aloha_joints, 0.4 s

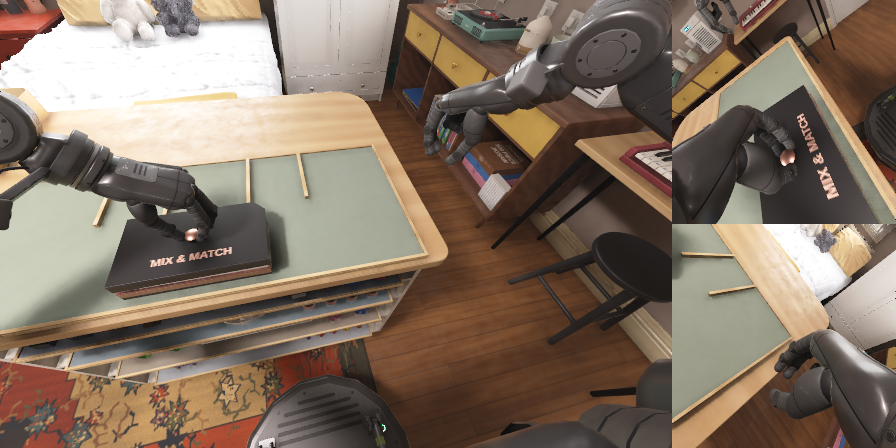R joints 109 74 -76 116 91 -74 19, 469 -290 142, 0 1 -100, 90 43 0, 22, tips 15 28 124, 23 65 126, 6 64 126, -10 40 66, -22 39 59. L joints 104 58 -85 112 117 -66 -33, 427 148 73, -4 -1 -100, -8 100 -1, 15, tips 14 -31 124, 24 -61 125, 5 -61 125, -10 -43 56, -22 -42 51. Torso joints 181. Base. Camera 154 -18 414, 58 -16 -80, -22 -98 4
[1.807, 1.004, -1.480, 1.950, 2.037, -1.154, -0.578, 0.16, 0.014, -0.031, 0.124, 0.024, -0.061, 0.125, 0.005, -0.061, 0.125, -0.010, -0.043, 0.056, -0.022, -0.042, 0.051, 1.896, 1.297, -1.326, 2.029, 1.588, -1.289, 0.332, 0.23, 0.015, 0.028, 0.124, 0.023, 0.065, 0.126, 0.006, 0.064, 0.126, -0.010, 0.040, 0.066, -0.022, 0.039, 0.059, 0.181, 0.000, 0.000, 0.000]

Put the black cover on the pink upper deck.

[1.800, 1.007, -1.478, 1.951, 2.034, -1.151, -0.593, 0.01, 0.019, -0.059, 0.113, 0.022, -0.047, 0.119, 0.006, -0.049, 0.120, -0.010, -0.043, 0.056, -0.022, -0.042, 0.051, 1.896, 1.297, -1.326, 2.029, 1.588, -1.288, 0.332, 0.23, 0.015, 0.028, 0.124, 0.023, 0.065, 0.126, 0.006, 0.065, 0.126, -0.010, 0.040, 0.065, -0.021, 0.039, 0.059, 0.181, 0.000, 0.000, 0.000]
